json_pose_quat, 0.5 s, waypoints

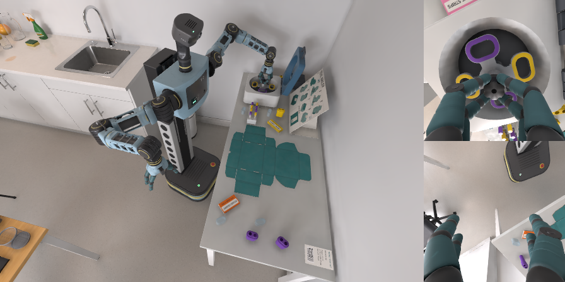R 217 -470 272, 0 0 -100, 34 94 0, 112, tips 19 -66 131, 19 66 131, -19 66 131, -19 -66 131. L 312 606 140, -1 0 -100, 100 -9 -1, 8, tips 19 11 130, 19 -13 130, -19 -13 131, -19 13 130. Base. Camera 637 -733 1094, -31 53 -79, 86 50 -1
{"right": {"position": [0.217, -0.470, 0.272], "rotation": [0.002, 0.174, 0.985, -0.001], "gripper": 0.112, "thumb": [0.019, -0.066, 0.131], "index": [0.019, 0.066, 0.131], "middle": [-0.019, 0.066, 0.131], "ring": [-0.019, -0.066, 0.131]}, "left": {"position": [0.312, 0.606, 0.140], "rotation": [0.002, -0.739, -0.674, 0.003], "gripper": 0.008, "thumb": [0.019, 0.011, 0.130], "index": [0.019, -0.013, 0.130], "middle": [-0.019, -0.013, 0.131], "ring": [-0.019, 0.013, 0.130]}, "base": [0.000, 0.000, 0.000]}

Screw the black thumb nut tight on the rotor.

{"right": {"rotation": [0.001, 0.175, 0.985, 0.000]}, "left": {"position": [0.312, 0.605, 0.140], "rotation": [0.001, -0.987, -0.162, 0.001], "gripper": 0.000, "thumb": [0.019, 0.002, 0.126], "index": [0.019, 0.004, 0.122], "middle": [-0.019, 0.005, 0.122], "ring": [-0.019, -0.006, 0.121]}}
